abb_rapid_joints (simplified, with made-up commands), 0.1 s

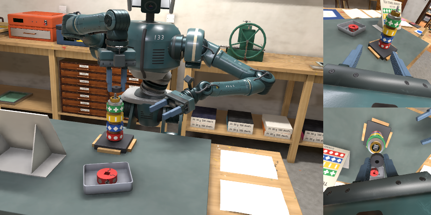R joints 107 2 -90 53 -76 100 -157, 540 5 235, 1 0 -100, -49 87 0, 32. L joints 29 69 -49 133 25 -19 -139, 446 133 131, 69 -67 -25, -70 -72 -1, 70. Torso joints 358. Base. Camera 1483 294 546, -93 -14 -35, -17 98 6
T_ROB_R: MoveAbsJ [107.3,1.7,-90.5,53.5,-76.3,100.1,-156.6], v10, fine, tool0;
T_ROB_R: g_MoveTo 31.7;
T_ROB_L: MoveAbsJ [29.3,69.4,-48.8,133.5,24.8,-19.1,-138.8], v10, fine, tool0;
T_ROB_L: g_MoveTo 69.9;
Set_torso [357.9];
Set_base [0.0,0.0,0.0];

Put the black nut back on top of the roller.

T_ROB_R: MoveAbsJ [107.3,1.6,-90.6,53.2,-76.3,100.2,-156.7], v20, fine, tool0;
T_ROB_R: g_MoveTo 0.4;
Set_base [0.0,-0.2,0.0];
